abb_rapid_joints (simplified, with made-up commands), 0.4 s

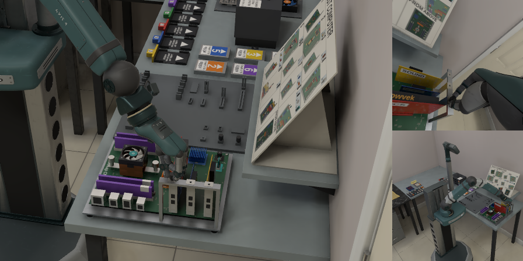R joints -61 44 86 10 0, 376 603 150, 2 4 -100, 48 87 5, 0, tips 13 36 125, 17 57 125, 7 44 71. Torso joints 624. Base. Camera 1377 803 1040, -79 -12 -60, -16 99 2
MoveAbsJ [-61.0,44.3,86.3,9.7,0.0], v10, fine, tool0;
g_MoveTo 0.1;
Set_thumb [13.4,35.5,124.6];
Set_index [16.6,57.3,125.4];
Set_middle [6.8,44.1,70.8];
Set_torso [624.1];
Set_base [0.0,0.0,0.0];

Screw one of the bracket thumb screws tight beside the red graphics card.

MoveAbsJ [-61.1,44.3,86.4,9.7,0.0], v10, fine, tool0;
g_MoveTo 7.6;
Set_thumb [11.8,30.2,124.6];
Set_index [19.0,62.2,125.6];
Set_middle [6.8,44.0,70.9];
